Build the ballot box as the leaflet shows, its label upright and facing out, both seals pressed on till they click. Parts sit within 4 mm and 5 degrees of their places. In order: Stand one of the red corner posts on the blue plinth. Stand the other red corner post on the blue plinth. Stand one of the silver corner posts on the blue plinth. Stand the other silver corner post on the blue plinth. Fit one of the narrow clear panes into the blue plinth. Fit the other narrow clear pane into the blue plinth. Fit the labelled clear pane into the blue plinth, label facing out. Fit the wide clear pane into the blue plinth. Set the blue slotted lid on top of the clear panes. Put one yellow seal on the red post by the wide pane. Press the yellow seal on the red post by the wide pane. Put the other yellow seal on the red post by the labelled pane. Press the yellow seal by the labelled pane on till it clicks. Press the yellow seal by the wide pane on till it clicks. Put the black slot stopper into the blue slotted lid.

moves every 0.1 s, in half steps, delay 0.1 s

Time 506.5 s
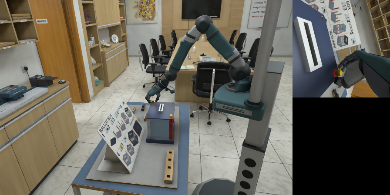C524 R509647565494591540402503480031t516525624i521572625m504570625e583521540

R500466500498502501500i500498500m500499500
R503472501494508501500
R501484502487514502500
R499494503485518501500
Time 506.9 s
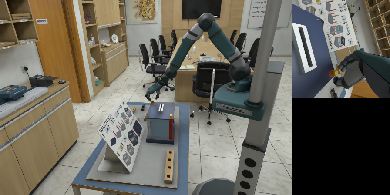C524 R510642565494592539402502482030t515524624i521569625m504570625e586518539

R499498503486518502500
R501500502487516502500
R501500502487516502500
R499500503486518502500
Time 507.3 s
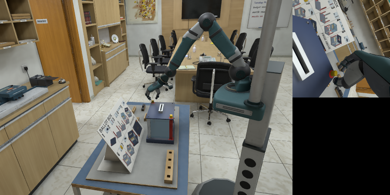C524 R510642565498596529400499495030t515524624i521569625m504569625e587518539

R498502501486518502500
R498502501487518500500
R499500503487518500500
R499498503487518502500
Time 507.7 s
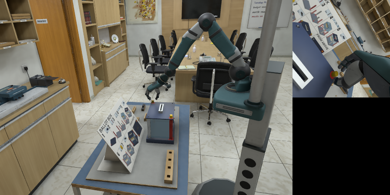C524 R510642565500598519400499508030t515524624i521569625m504569625e587518540

R499498503488518503500
R499500503487518502500
R498500501487516502500
R496500502487516502500
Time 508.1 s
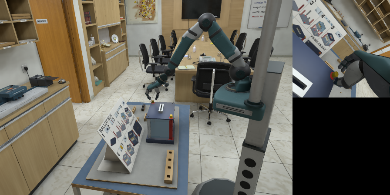C524 R509642565501600509402499521030t515524624i521569625m504569625e587518540

R499502503489514501500
R499508503492512502500
R499514503494510501500
R501522502
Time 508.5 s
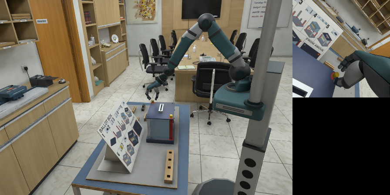C524 R509643565500600502405500532030t515524624i521569625m504569625e586519541

R500524500
R500514500
R500504500
hold
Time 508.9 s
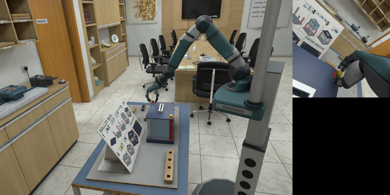C524 R509647565501600500406501534030t515524624i521569625m504569625e584521542

hold
Rt500504500i500495500m500495500
hold
Ri500495500m500495500
Rt500503500i500495500m500495500
